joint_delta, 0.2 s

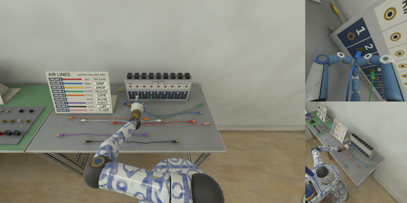R joints -84 89 -63 105 30 -24 119, 649 257 912, 97 1 -25, 13 -87 48, 14, tips 0 -18 131, 10 4 127, -15 6 131. Torso joints 572. Base. Head 0 48. Camera 19 151 1595, 67 0 -74, 0 -100 0

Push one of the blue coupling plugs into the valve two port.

R479538482500530510514504t500501500i505504504m500502501 B500500500 E500500
